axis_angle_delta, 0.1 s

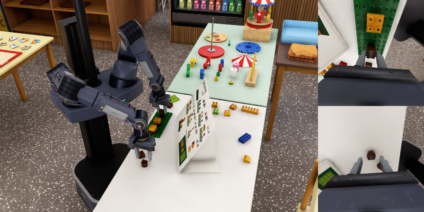R 538 -60 54, 0 0 -100, -86 -51 0, 52. L 297 235 49, -12 19 -97, -84 -54 0, 30. Base. Camera 1469 -619 1118, -66 47 -58, 61 79 -5

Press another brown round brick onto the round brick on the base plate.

right position: 0.0 0.0 0.0
left position: 0.0 -0.1 -0.7; rotation: -0.85 0.23 -0.48 0.1; gripper: 2.1
base: 0.0 0.0 0.0
